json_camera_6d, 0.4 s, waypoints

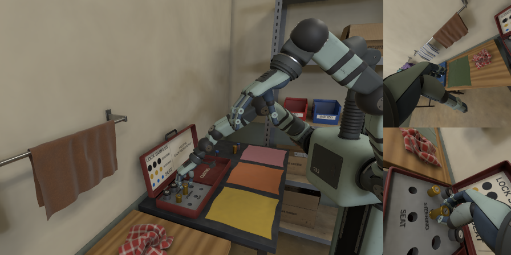R -30 258 994, -2 95 30, -94 8 -32, 17, tips 12 23 104, 20 53 105, 5 52 105, -8 36 47. L 142 -13 507, 2 95 30, 99 -7 14, 81, tips 13 10 103, 18 -89 104, 3 -89 105, -11 -90 102. Base. Camera 616, -2 -95 -30
{"right": {"position": [-0.030, 0.258, 0.994], "rotation": [0.332, 0.293, -0.897, -0.943, 0.083, -0.322], "gripper": 0.017, "thumb": [0.012, 0.023, 0.104], "index": [0.020, 0.053, 0.105], "middle": [0.005, 0.052, 0.105], "ring": [-0.008, 0.036, 0.047]}, "left": {"position": [0.142, -0.013, 0.507], "rotation": [-0.157, -0.298, 0.942, 0.987, -0.066, 0.144], "gripper": 0.081, "thumb": [0.013, 0.010, 0.103], "index": [0.018, -0.089, 0.104], "middle": [0.003, -0.089, 0.105], "ring": [-0.011, -0.090, 0.102]}, "base": [0.000, 0.000, 0.000]}

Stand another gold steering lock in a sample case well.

{"right": {"position": [-0.030, 0.267, 0.997], "rotation": [0.332, 0.293, -0.897, -0.943, 0.083, -0.322], "gripper": 0.003, "thumb": [0.014, 0.035, 0.101], "index": [0.019, 0.046, 0.103], "middle": [0.005, 0.048, 0.104], "ring": [-0.008, 0.036, 0.047]}, "left": {"position": [0.142, -0.013, 0.507], "rotation": [-0.157, -0.298, 0.942, 0.987, -0.065, 0.144], "gripper": 0.081, "thumb": [0.013, 0.010, 0.103], "index": [0.018, -0.089, 0.104], "middle": [0.003, -0.089, 0.105], "ring": [-0.011, -0.090, 0.102]}, "base": [0.000, 0.000, 0.000]}
